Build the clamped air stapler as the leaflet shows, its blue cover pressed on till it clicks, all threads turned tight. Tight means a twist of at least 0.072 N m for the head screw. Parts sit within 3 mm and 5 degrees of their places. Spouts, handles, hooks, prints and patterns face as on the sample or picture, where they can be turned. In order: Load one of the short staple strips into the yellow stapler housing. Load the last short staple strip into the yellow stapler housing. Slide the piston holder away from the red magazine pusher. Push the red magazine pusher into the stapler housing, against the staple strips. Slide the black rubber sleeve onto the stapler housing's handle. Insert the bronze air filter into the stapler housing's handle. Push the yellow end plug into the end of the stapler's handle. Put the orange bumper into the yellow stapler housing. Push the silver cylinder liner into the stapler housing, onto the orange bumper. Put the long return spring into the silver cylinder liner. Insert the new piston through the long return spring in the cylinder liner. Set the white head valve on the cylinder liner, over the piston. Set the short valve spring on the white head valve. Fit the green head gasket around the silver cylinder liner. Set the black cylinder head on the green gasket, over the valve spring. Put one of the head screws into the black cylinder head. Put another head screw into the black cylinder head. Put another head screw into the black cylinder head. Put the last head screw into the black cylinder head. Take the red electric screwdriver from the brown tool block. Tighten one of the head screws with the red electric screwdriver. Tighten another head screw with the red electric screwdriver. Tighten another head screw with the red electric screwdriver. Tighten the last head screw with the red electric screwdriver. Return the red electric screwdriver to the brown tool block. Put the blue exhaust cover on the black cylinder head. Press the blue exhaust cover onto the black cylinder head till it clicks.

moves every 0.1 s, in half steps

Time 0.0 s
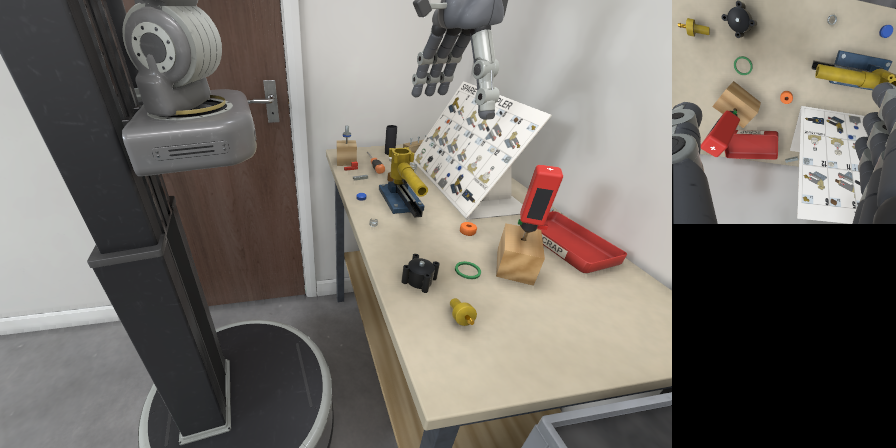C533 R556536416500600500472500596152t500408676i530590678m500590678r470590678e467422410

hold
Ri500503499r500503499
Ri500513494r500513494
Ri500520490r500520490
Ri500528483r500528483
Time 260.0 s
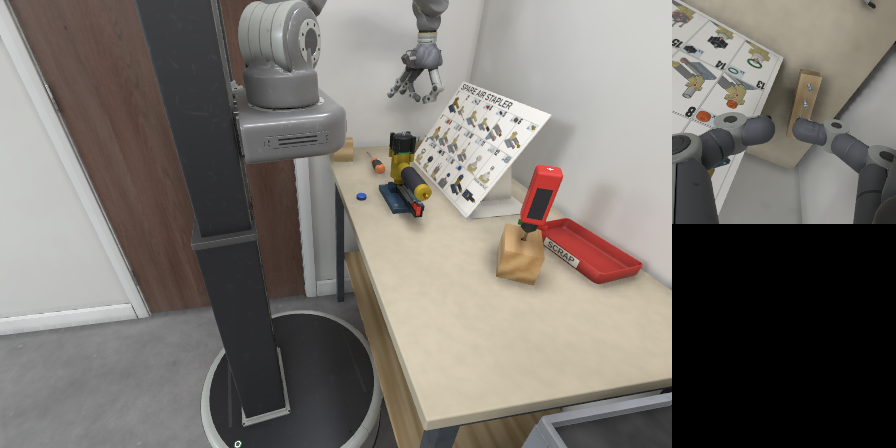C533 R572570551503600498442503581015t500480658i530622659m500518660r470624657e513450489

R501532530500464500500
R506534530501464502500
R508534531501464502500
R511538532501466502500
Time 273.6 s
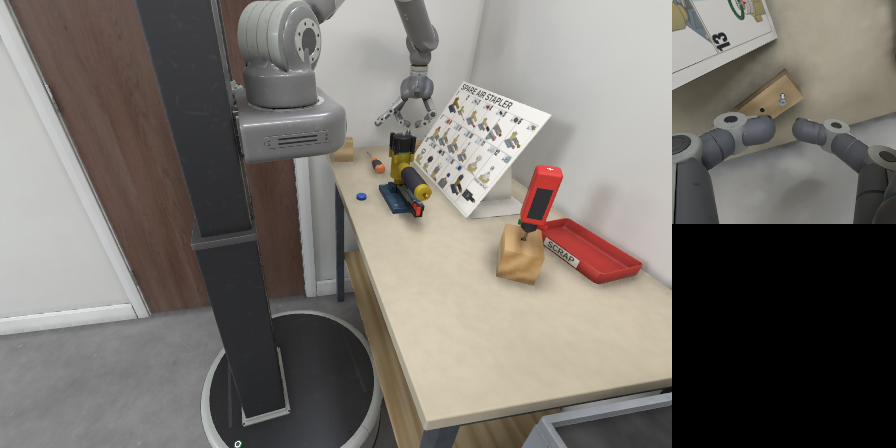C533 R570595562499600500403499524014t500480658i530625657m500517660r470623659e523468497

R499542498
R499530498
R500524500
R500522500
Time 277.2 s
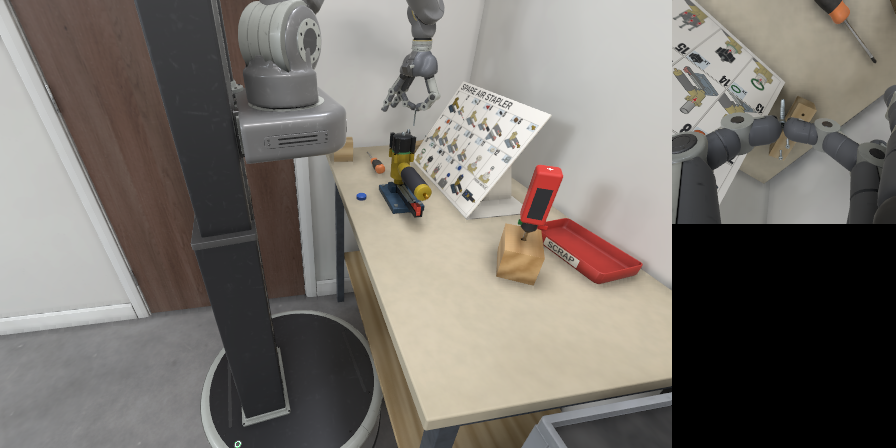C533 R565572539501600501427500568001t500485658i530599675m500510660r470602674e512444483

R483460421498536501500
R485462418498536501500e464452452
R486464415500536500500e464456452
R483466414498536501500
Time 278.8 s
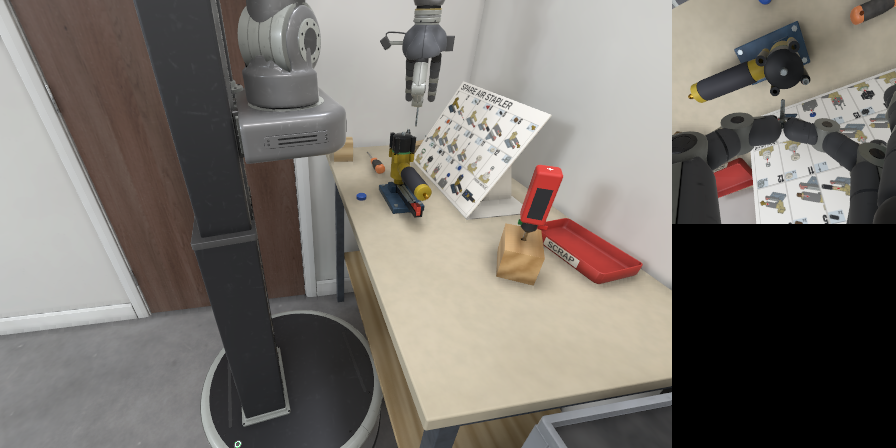C533 R552553474501600500527499596001t500485658i530599675m500510660r470602674e488418438

R494520481500518500500
R496526491498508501500
R499518498
R503506501500500500500
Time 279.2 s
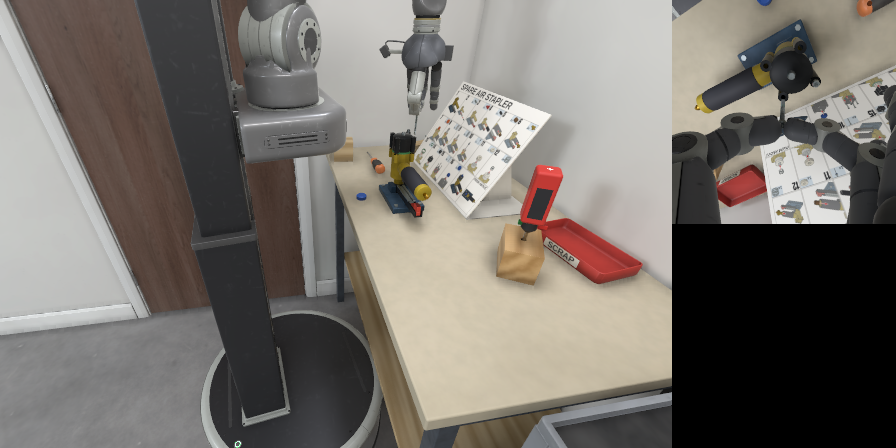C533 R552558472500600500535500594001t500485658i530599675m500510660r470602674e490418439

hold
hold
R498504501
R499508503499500503500
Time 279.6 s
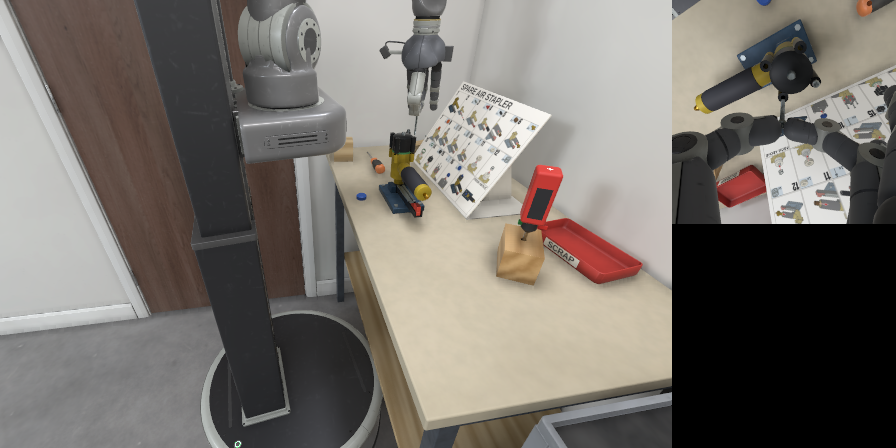C533 R551558472500600500535500594001t500485658i530599675m500510660r470602674e490418439

R498510501
R500510500499500503500
R500512500
R500516500
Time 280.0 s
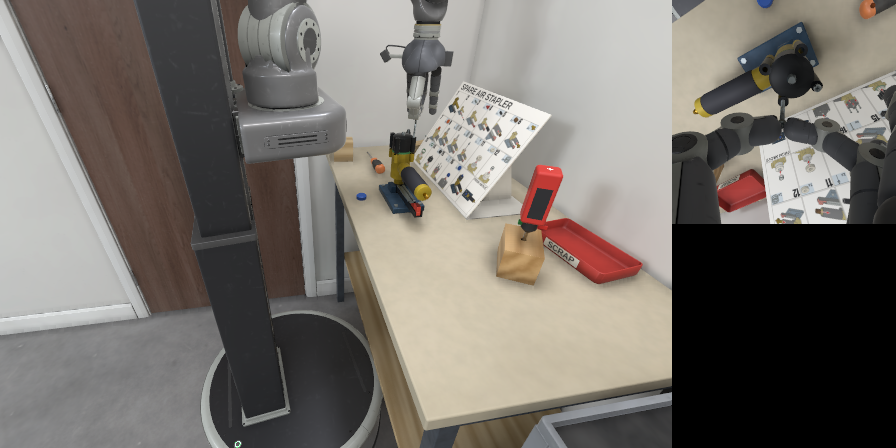C533 R551561472498600499535501594001t500485658i530599675m500510660r470602674e492419443

R500524500
R500530500
R500534500e515512533
R500534500
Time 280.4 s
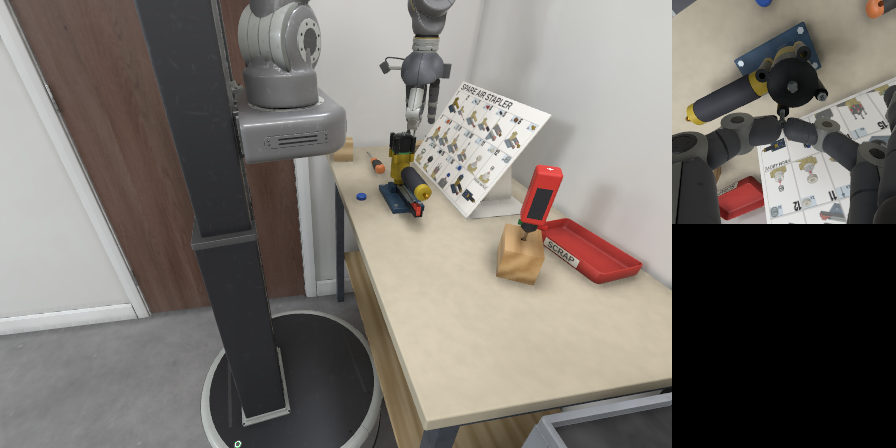C533 R551567472498600499535501594001t500485658i530599675m500510660r470602674e495421448

R500528500
R501518497
R501508497
hold
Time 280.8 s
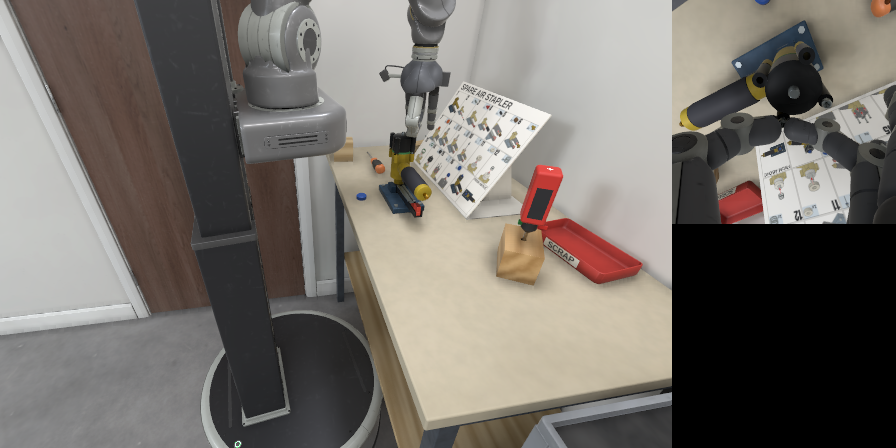C533 R552571472498600499535501594001t500486658i530599675m500510660r470602674e498423452

hold
Rt500504498m500494497r500505497
R500500500t500501499m500498499r500502499
Rt500499500m500501500r500501500
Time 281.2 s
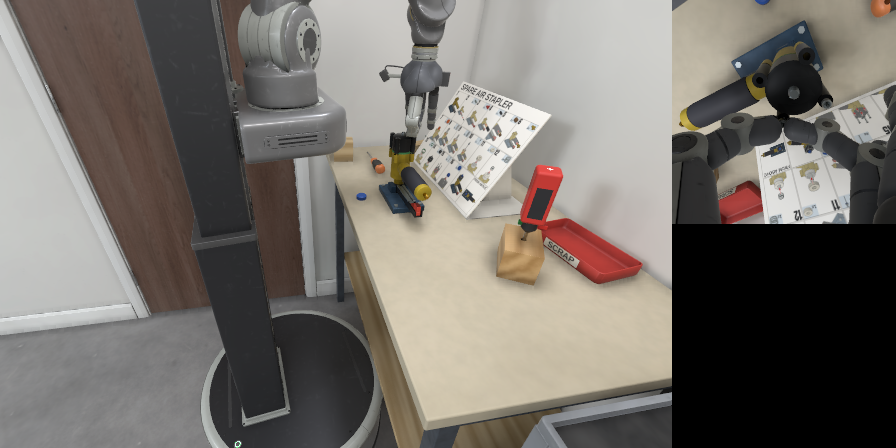C533 R552571472498600499535501594001t500485658i530599675m500510660r470604673e498423452

Rt500497500m500502500r500499501
Rt500496500m500504500
Rt500496500i500507496m500506500r500506496
Ri500514491r500513491
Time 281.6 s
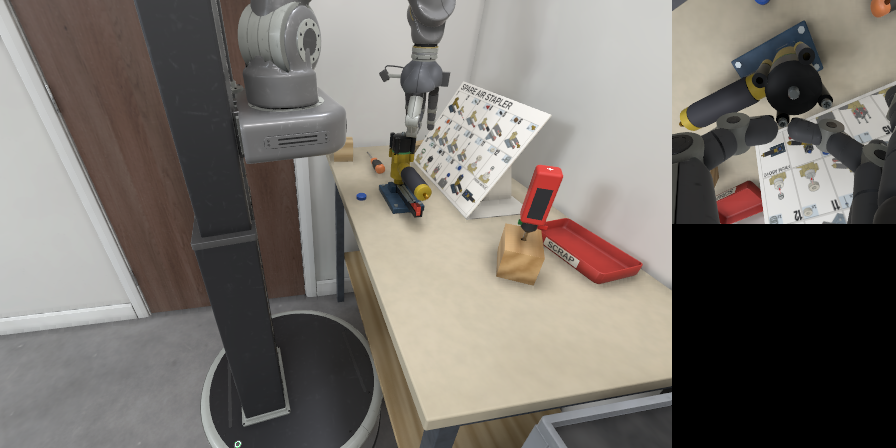C533 R552571472498600499535501594010t500482658i530603673m500514660r470603673e498423452

Rt500499500i500519487r500518487
Ri500517488
Ri500512491r500508494
Ri500507494r500505496
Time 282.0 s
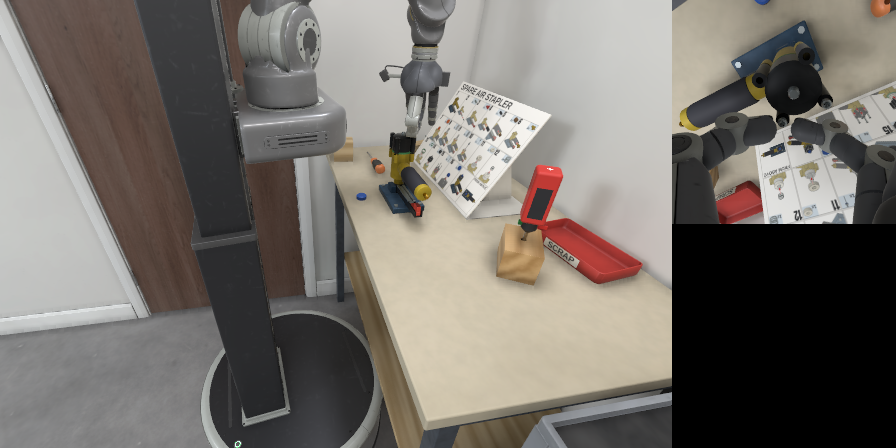C533 R552571472499600499535501594012t500481658i530622659m500516660r470616664e498423452

Rr500505496
Rr500505496
Ri500503497r500505496
Rr500505495
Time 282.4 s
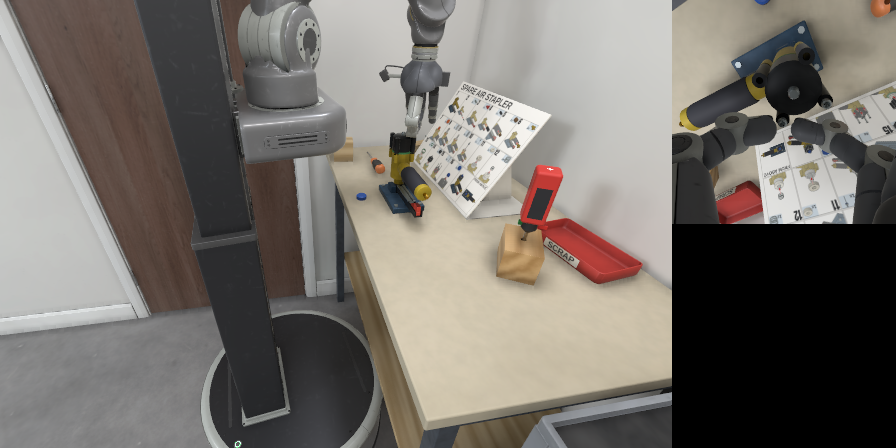C533 R552571472499600499535501594012t500481658i530622660m500516660r470621660e498423452

R500498500i500504496
R500484500r500503497
R500470500i500504496
R498460501
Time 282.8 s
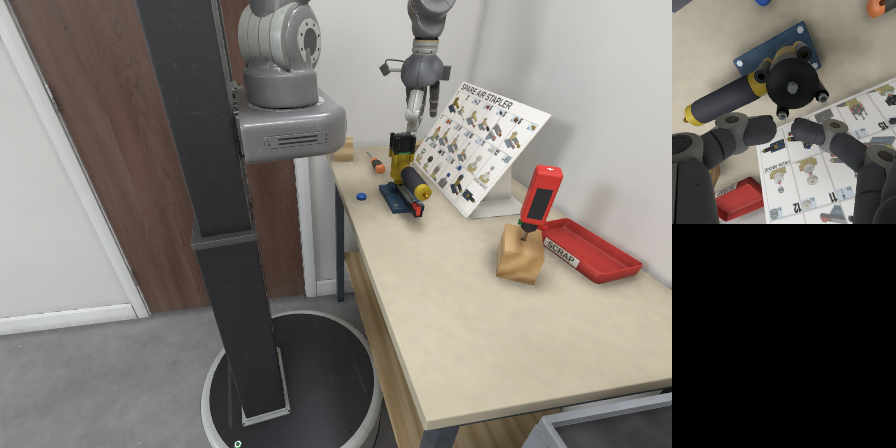C533 R551567472499600499535501594012t500481658i530622660m500516660r470625657e496421449

R500456500t500499500m500501500
R501444504500496500500
R503440507500492500500
R502458521498480501500
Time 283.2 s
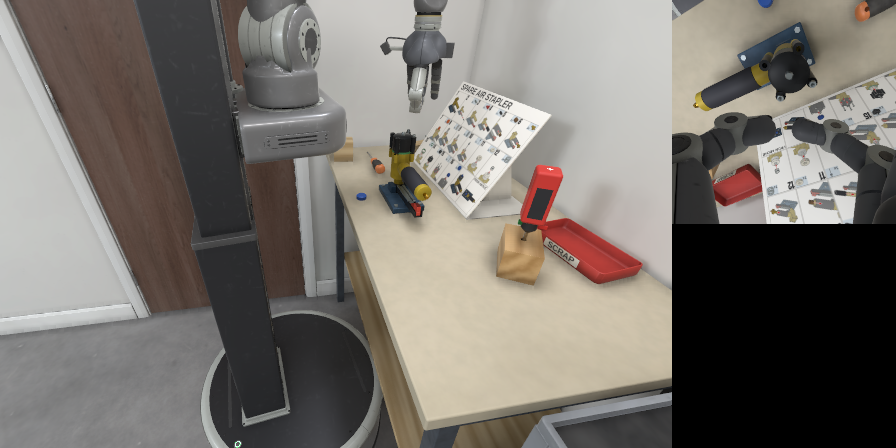C533 R552555473499600500531500595014t500480658i530622660m500517661r470625657e490418440

R506484536498468501500
R510500552497464499500
R511506560499464498500
R509510565500464500500
